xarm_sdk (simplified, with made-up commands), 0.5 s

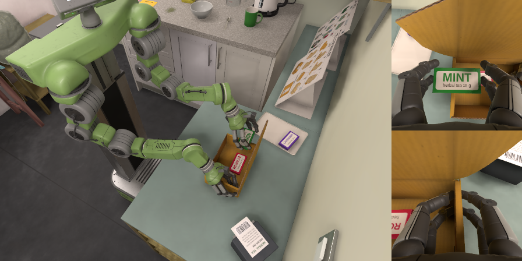R 642 -109 37, 76 -5 -65, 1 -100 8, 2, tips 19 -8 146, 18 10 146, -18 8 145, -18 -10 145. L 616 113 125, 57 2 -82, 3 -100 -1, 79, tips 18 53 148, 18 -42 147, -18 -54 147, -18 57 147. Base. Camera 715 -492 976, -31 50 -81, 88 48 -4
right.set_servo_cartesian([641.7, -108.6, 36.5, 173.3, -49.4, 5.4])
right.set_gripper_position(16)
right.move_thumb(18.8, -8.2, 145.5)
right.move_index(18.4, 10.2, 146.3)
right.move_middle(-18.4, 8.5, 145.3)
right.move_ring(-18.4, -9.8, 145.3)
left.set_servo_cartesian([615.5, 112.5, 124.5, -179.5, -34.9, 1.5])
left.set_gripper_position(530)
left.move_thumb(18.4, 53.1, 147.9)
left.move_index(18.4, -41.6, 147.2)
left.move_middle(-18.4, -54.0, 146.6)
left.move_ring(-18.4, 56.7, 146.7)
base.move(0.0, 0.0, 0.0)

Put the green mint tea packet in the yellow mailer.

right.set_servo_cartesian([641.6, -109.1, 36.7, 173.4, -49.5, 5.3])
right.set_gripper_position(0)
right.move_thumb(18.6, 22.8, 125.4)
right.move_index(17.4, -34.8, 112.3)
right.move_middle(-19.4, -35.5, 107.4)
right.move_ring(-18.4, 34.3, 110.3)
left.set_servo_cartesian([620.2, 32.4, 60.0, -179.8, -34.9, 1.4])
left.move_thumb(18.4, 52.9, 147.9)
left.move_index(18.4, -41.7, 147.5)
left.move_middle(-18.4, -43.8, 147.7)
left.move_ring(-18.4, 44.3, 147.8)
base.move(-0.1, 0.0, 0.0)
